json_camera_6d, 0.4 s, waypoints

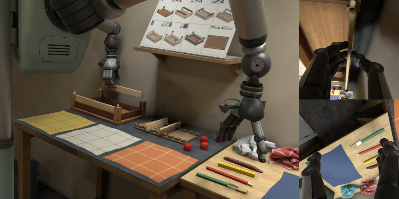R 260 131 882, -9 97 24, -47 -25 85, 126, tips 0 -75 145, 23 74 147, 0 74 147, -23 74 147. L -202 -80 1719, 2 100 10, 60 -9 79, 2, tips 0 10 145, 23 -9 146, 0 -9 146, -23 -9 147. Base. Camera 480, 9 -97 -24
{"right": {"position": [0.260, 0.131, 0.882], "rotation": [-0.877, 0.032, -0.479, -0.471, -0.251, 0.845], "gripper": 0.126, "thumb": [0.000, -0.075, 0.145], "index": [0.023, 0.074, 0.147], "middle": [0.000, 0.074, 0.147], "ring": [-0.023, 0.074, 0.147]}, "left": {"position": [-0.202, -0.080, 1.719], "rotation": [-0.796, -0.038, 0.604, 0.605, -0.092, 0.791], "gripper": 0.002, "thumb": [0.000, 0.010, 0.145], "index": [0.023, -0.009, 0.146], "middle": [0.000, -0.009, 0.146], "ring": [-0.023, -0.009, 0.147]}, "base": [0.000, 0.000, 0.000]}

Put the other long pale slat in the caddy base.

{"right": {"position": [0.260, 0.131, 0.882], "rotation": [-0.877, 0.033, -0.479, -0.471, -0.252, 0.845], "gripper": 0.126, "thumb": [0.000, -0.075, 0.145], "index": [0.023, 0.074, 0.147], "middle": [0.000, 0.074, 0.147], "ring": [-0.023, 0.074, 0.147]}, "left": {"position": [-0.204, -0.073, 1.722], "rotation": [-0.801, -0.035, 0.597, 0.598, -0.096, 0.796], "gripper": 0.000, "thumb": [0.000, -0.013, 0.132], "index": [0.023, 0.003, 0.141], "middle": [0.000, 0.004, 0.140], "ring": [-0.023, 0.005, 0.140]}, "base": [0.000, 0.000, 0.000]}
